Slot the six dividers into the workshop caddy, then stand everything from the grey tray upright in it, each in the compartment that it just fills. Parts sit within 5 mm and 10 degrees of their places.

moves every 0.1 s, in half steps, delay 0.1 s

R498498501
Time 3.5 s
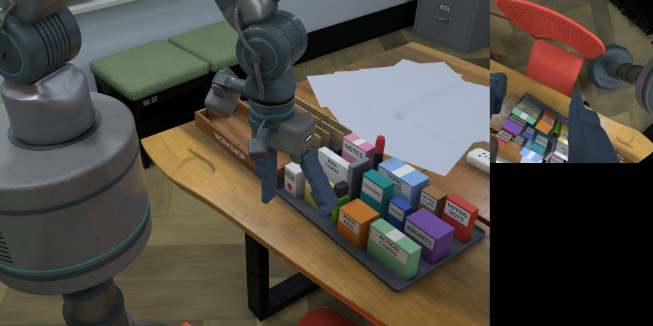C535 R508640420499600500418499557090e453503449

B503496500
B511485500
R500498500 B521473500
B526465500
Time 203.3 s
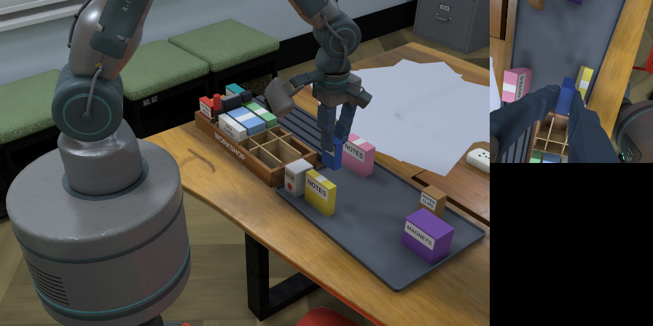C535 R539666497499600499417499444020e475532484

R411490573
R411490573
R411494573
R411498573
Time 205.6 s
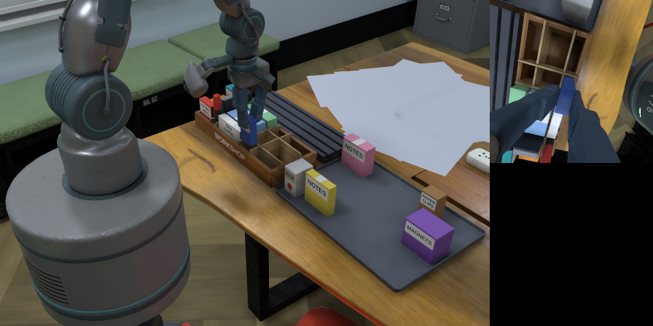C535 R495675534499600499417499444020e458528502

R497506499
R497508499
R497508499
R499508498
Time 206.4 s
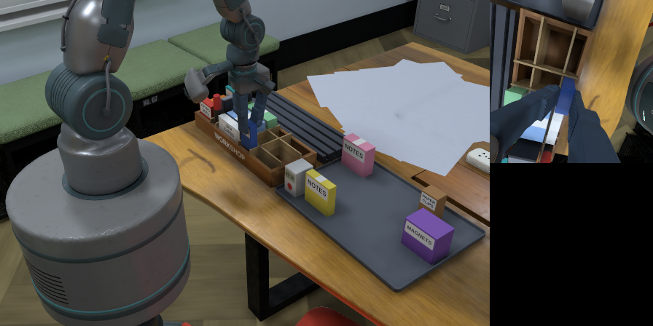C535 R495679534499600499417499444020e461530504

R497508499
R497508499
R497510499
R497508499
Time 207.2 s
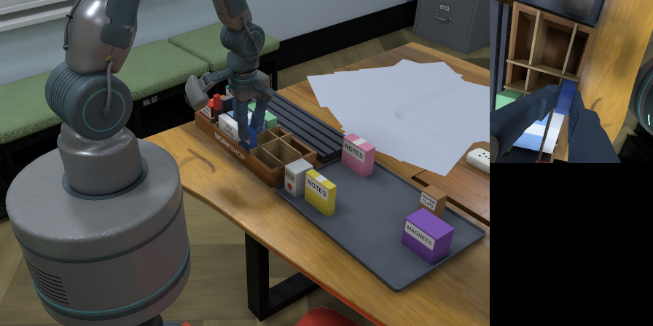C535 R495683534499600499417498444020e464533507

R499508498
R497508499
R497508499
R498508501
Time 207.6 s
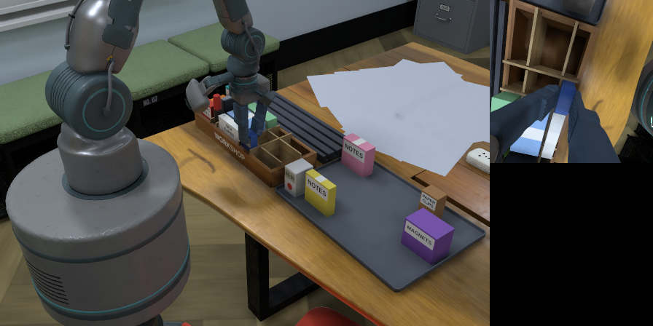C535 R495686534499600499417498444020e466534509

R497508499
R497508499
R497508499
R500508500
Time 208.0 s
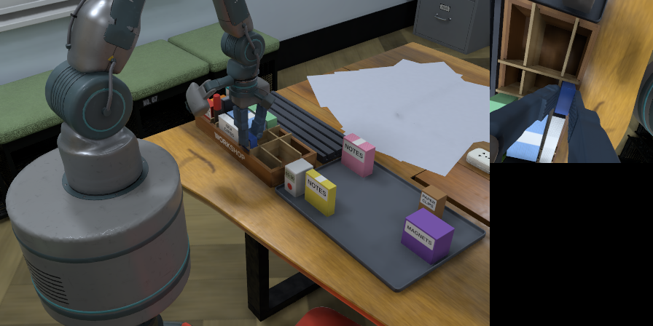C535 R495688534499600500417499444020e468535510

R500508500
R499506498
R497498499
hold
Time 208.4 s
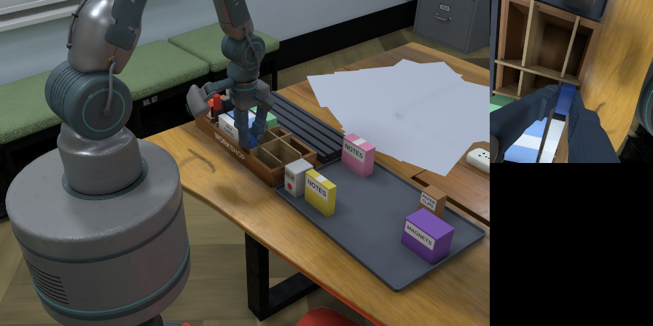C535 R495689534499600500417499444020e469536511

hold
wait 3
R499498498500500500510
R499498498500500500506
hold
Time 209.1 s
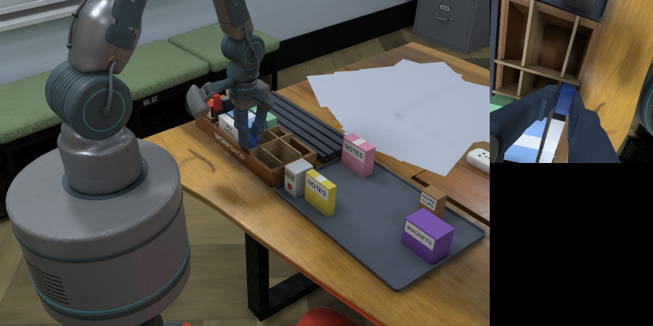C535 R495689534499600500417499444022e469536511

hold
hold
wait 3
R497486499
R496472499
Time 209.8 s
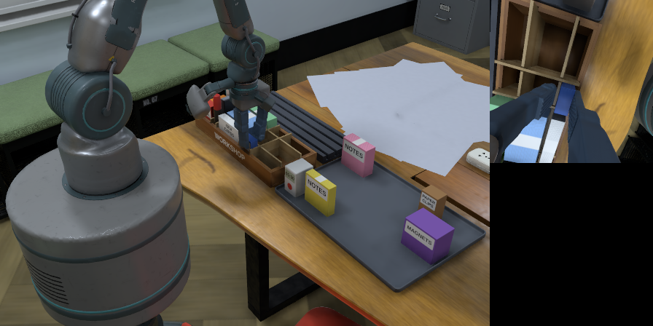C535 R495689534499600500417499444026e469536511

R499462496
R504462492
R524470483
R545480472
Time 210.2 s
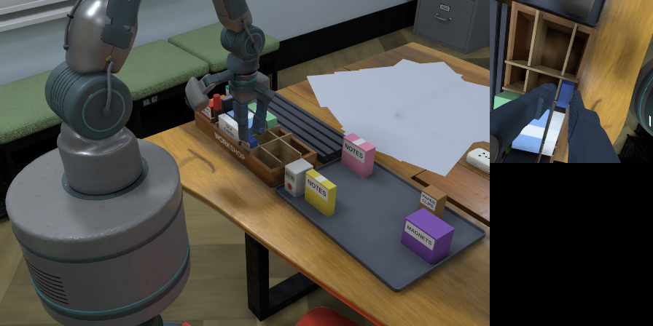C535 R496683533499600500417499444026e465532507

R570490457
R587496446500500500517
R593498440
R595498439
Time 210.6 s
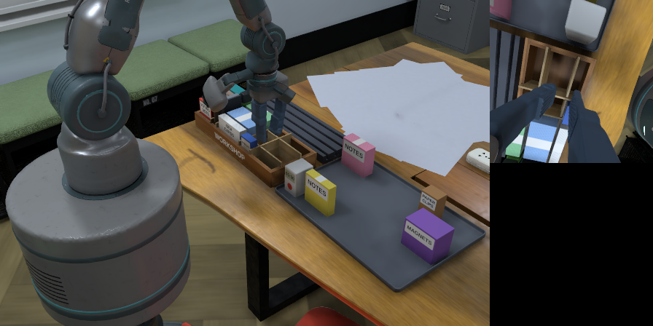C535 R511681524498600500417498444026e472534499

R594498442
R594498442
R594498442
R594498442
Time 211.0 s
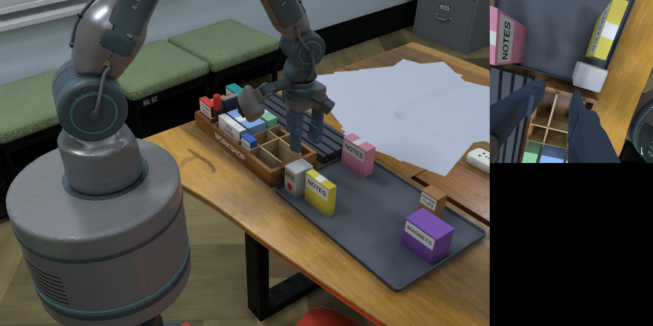C535 R528681514497600500417498444043e480537495

R594498442
R594498442
R594498442
R594498442
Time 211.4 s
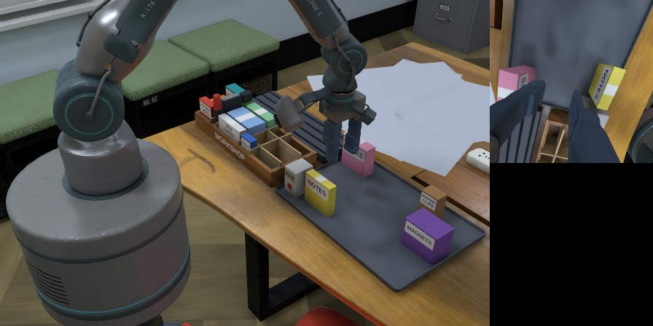C535 R548681502497600500417498444043e489543488

R592496442
R592496442
R592498442
R594500442
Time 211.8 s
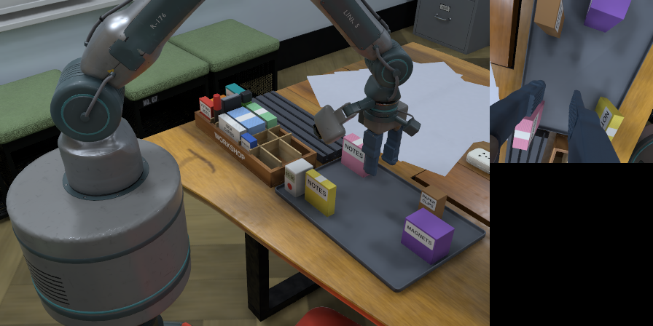C535 R570681489497600500417498444043e502554481

R592502442
R585502447
R566504458
R543506472
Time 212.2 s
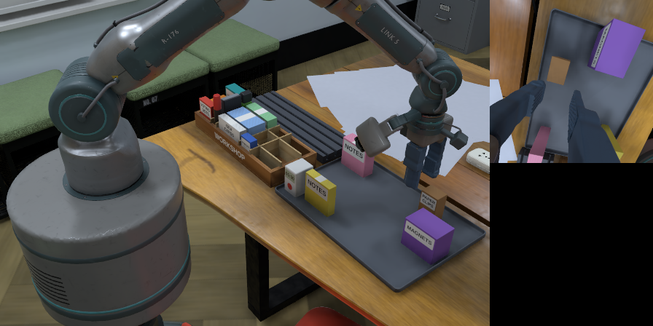C535 R586682479497600500417498444043e509563476

R519504487
hold
hold
hold
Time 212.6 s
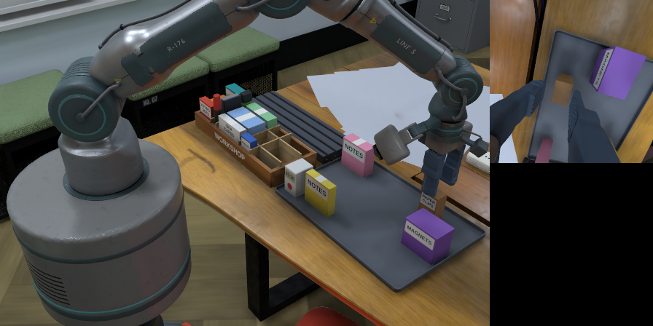C535 R592683475498600500417498444043e512568475

hold
hold
R496496501
hold
hold
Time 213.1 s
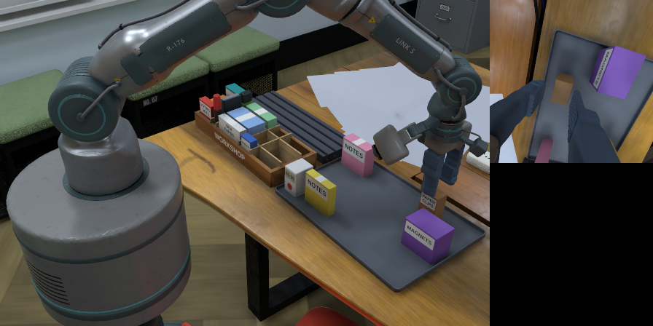C535 R592683476498600500417498444043e512567475

hold
R497512499
R497524499
R498530501
R501520502
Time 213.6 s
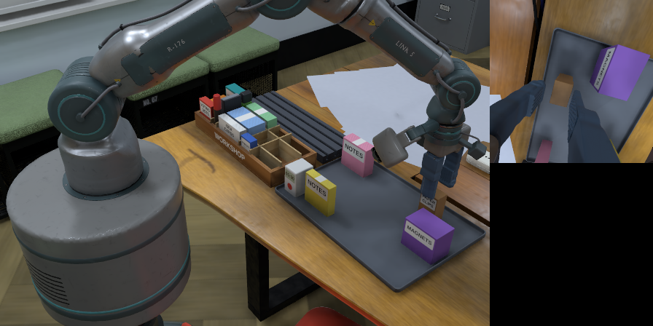C535 R592686476498600500417498444043e513569475

R501510502
hold
hold
R496496499501500497485
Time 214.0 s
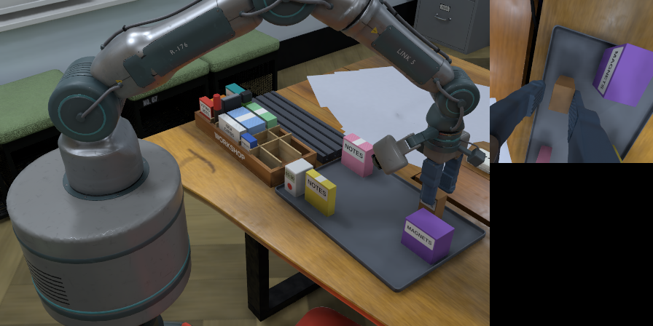C535 R593689476498600500417498444043e514571475

hold
hold
hold
R498498501500500500496
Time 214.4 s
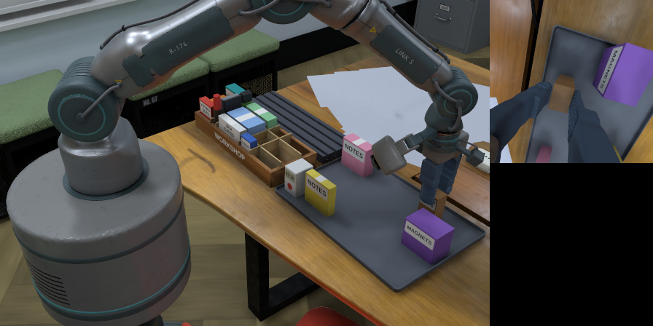C535 R592689476499600501417500444030e514570475

hold
hold
hold
R496480501
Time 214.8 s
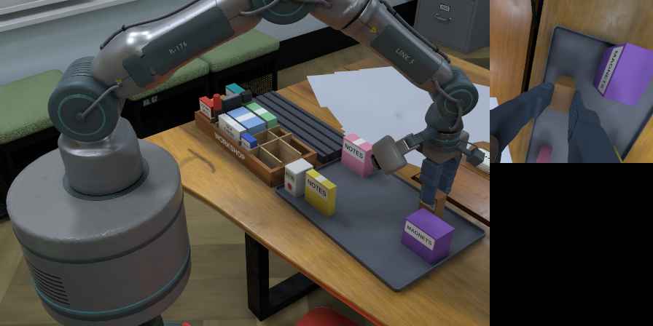C535 R593689476499600500417499444030e514570475

R493458505500500500500
R480432515
R465420527
R446422544
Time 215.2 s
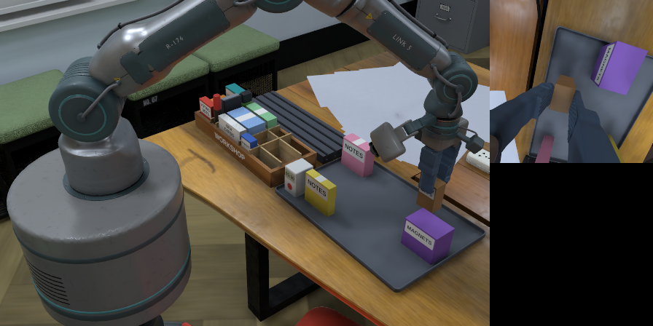C535 R590680478499600500417499444030e511566475

R431434558
R421452570
R414464575
R411474578
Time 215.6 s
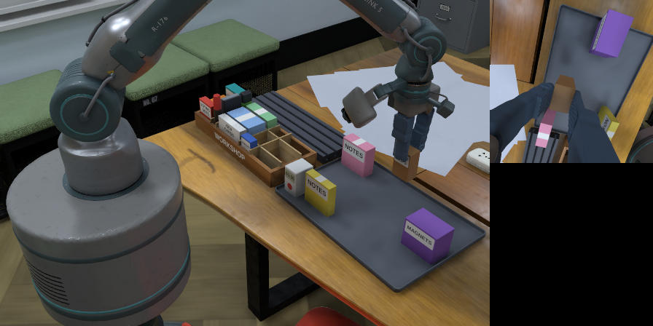C535 R577668490500600500417500444030e499551481

R411480578
R411484578
R411486578
R409486578
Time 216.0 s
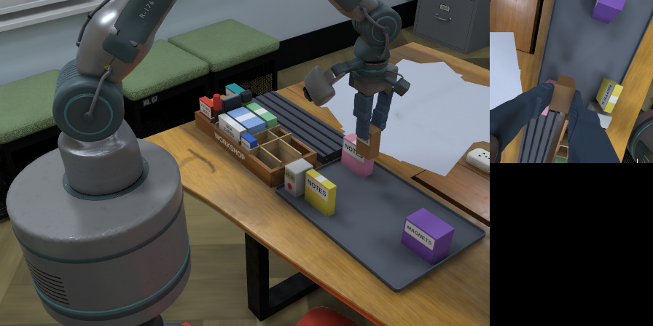C535 R559665506500600500417499444030e488541488

R411486578
R411488578
R411488578
R409492578
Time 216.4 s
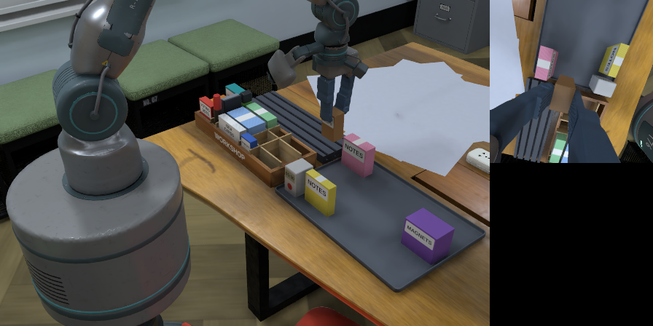C535 R541663522500600500417499444030e477535494

R411496578
R411506578
R414516575
R429530563
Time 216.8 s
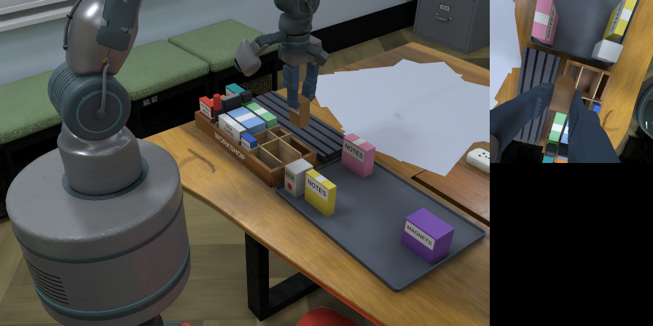C535 R521664539500600499417499444030e466531502

R447540548
R468542528
R483538512501500502500
R495522504
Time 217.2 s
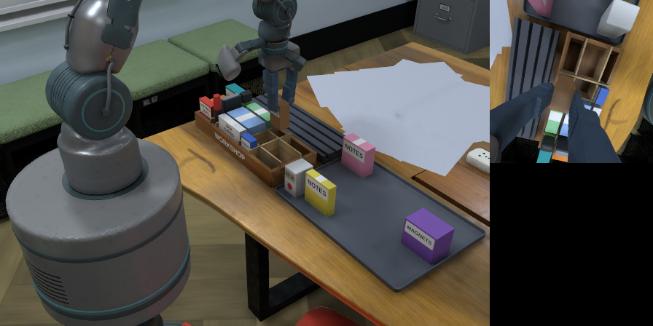C535 R513672546499600499417499444030e467534508

R498506501
hold
R497496499
hold
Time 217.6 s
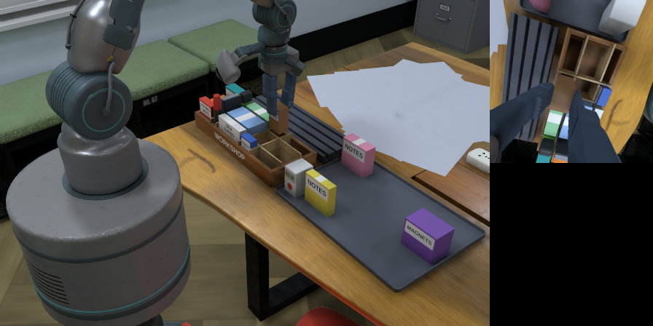C535 R513673546499600500417499444030e467534508

R500502500
R500504500
R500506500
R500508500
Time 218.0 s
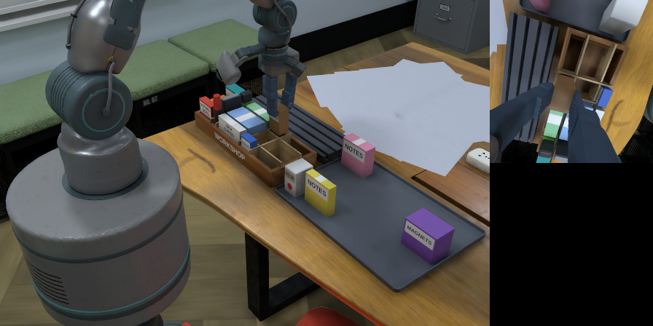C535 R513674546499600500417499444030e468535509

R497510499
R497510497
R495508498
R497508499
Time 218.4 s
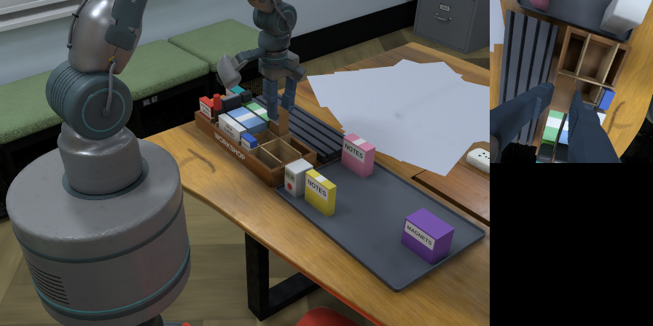C535 R513677546499600500417499444030e469536510

R497510499
R500510500
R498508501
R498508501
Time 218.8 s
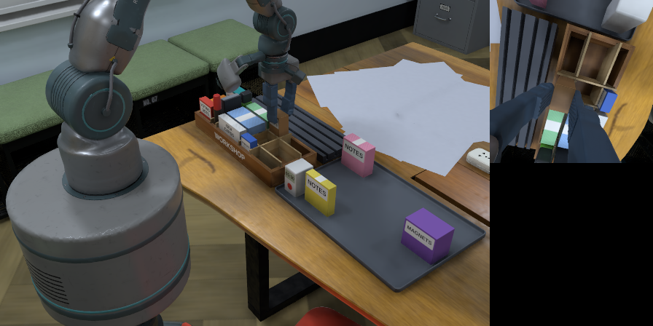C535 R513679546499600500417499444030e470537511

R497508499
R497508499
R499508498
R498508501
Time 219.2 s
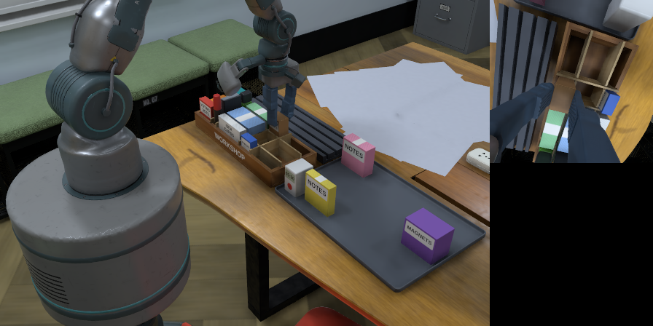C535 R513682546499600500417499444030e472539512

R498508501
R497508499
R499508498
R499508498
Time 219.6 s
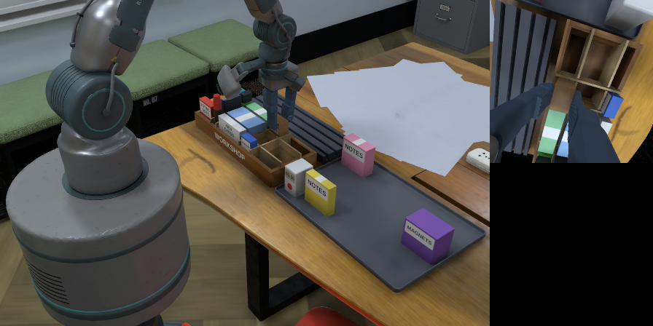C535 R513684546499600500417499444030e473539513

R498508501
R498508501
R497508499
R497508499
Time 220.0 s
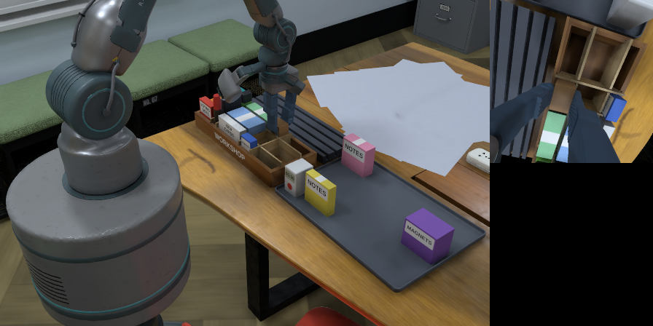C535 R513686546499600500417499444030e474541514

R497508499
R497508499
R498508501
hold
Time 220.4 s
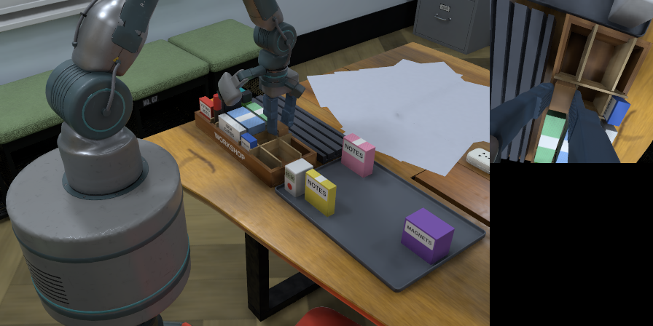C535 R513688546499600500417499444030e475542515

R497498499
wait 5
R497498499500500500510
R498498501500500500506
hold
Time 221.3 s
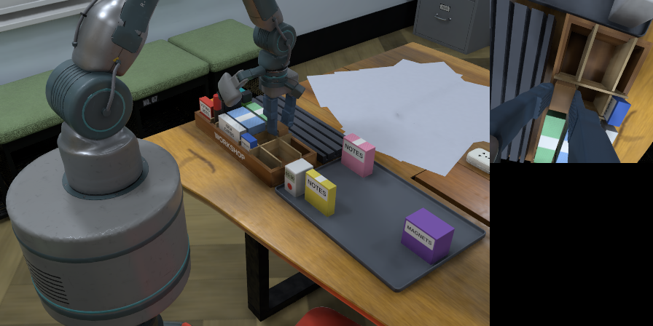C535 R513688546499600500417499444030e475542515

hold
R499496498
hold
hold
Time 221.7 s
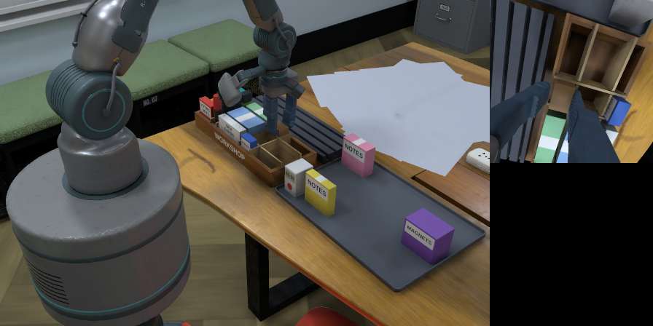C535 R513688546499600500417499444036e475542515

hold
R497486499
R496472495
R497456486
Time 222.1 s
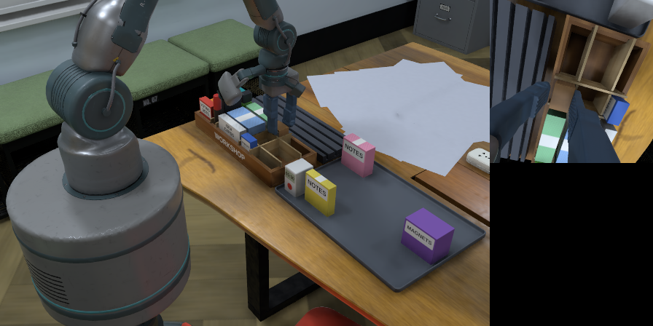C535 R513686546499600500417499444036e474540513

R498450477
R503452459
R507462440500500500529
R511480418
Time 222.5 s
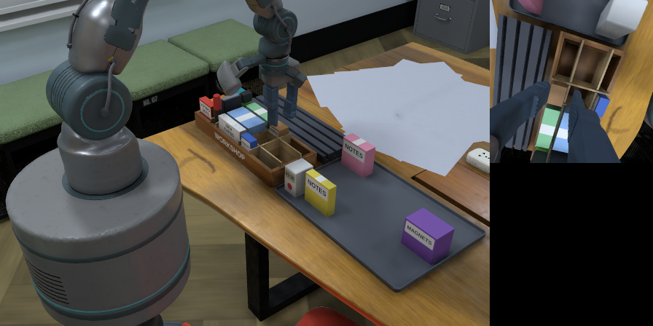C535 R514677538499600500417499444036e470535506

R514496400
R515510391
R515518391
R514522394
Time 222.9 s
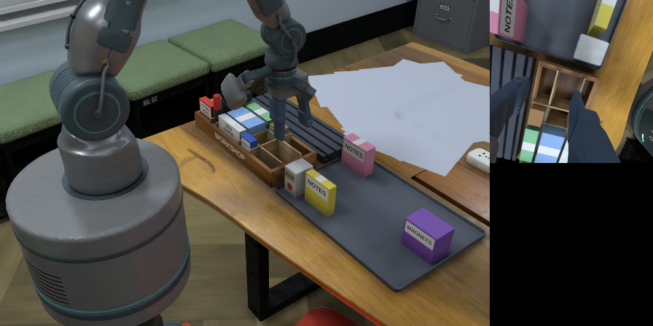C535 R518678518499600501418499443065e472533496

R513522398
R510516420
R505510447
R502504474
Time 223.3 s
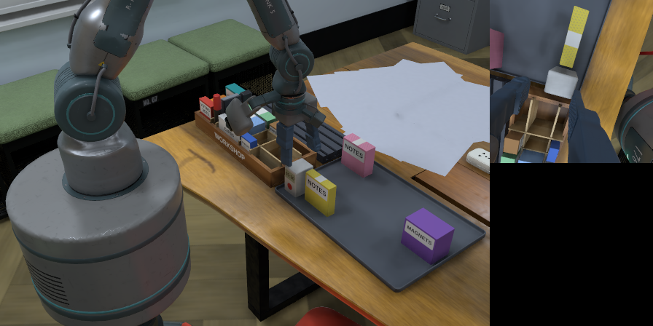C535 R520682501498600501417499444065e476534488

hold
hold
hold
R498512501
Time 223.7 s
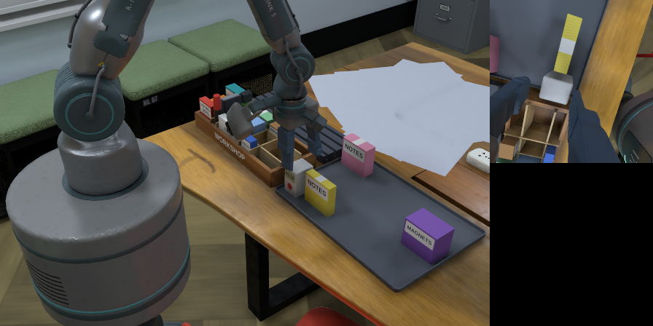C535 R520682500499600500417499444065e477534488

R498524501
R501530502
R501522504
R501512502
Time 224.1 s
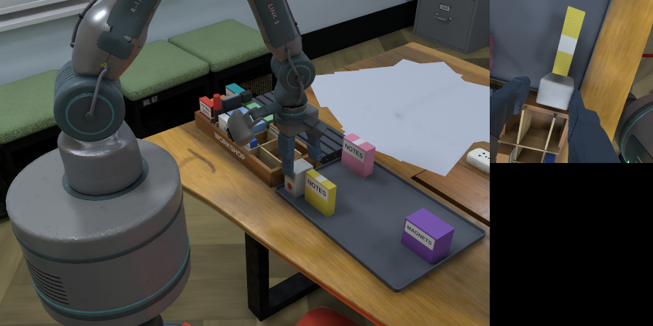C535 R520687501498600500417499444065e480536489

hold
hold
hold
R496496499500500500485
hold
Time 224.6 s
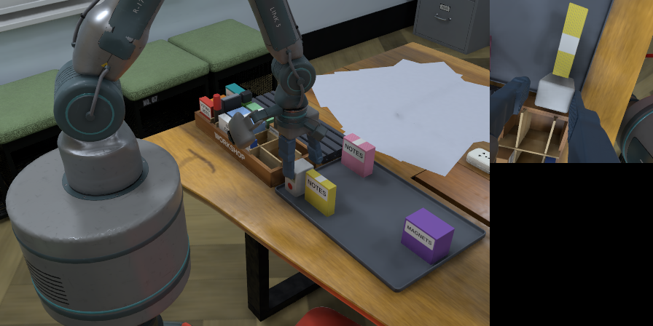C535 R521688501499600500417499444065e482537490

R498498501
hold
hold
R497498499499500498496
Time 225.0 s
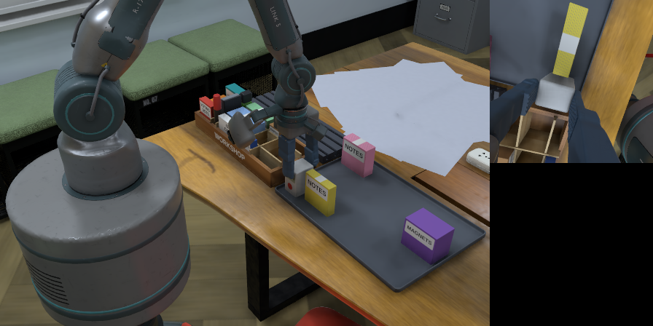C535 R521688501498600500417499444052e482537490

hold
hold
hold
R497480499
R496458501500500500500
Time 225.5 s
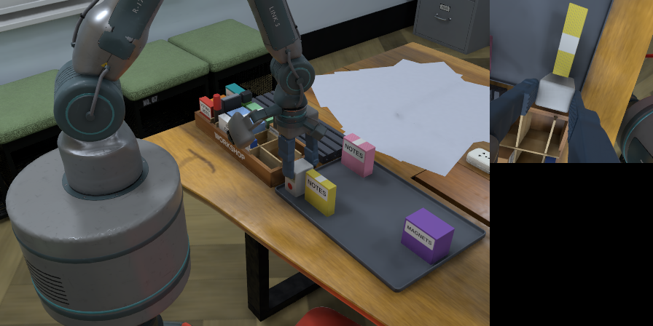C535 R521688501499600500417499444052e482537490

R491428512
R485412524
R475412543
R467428558
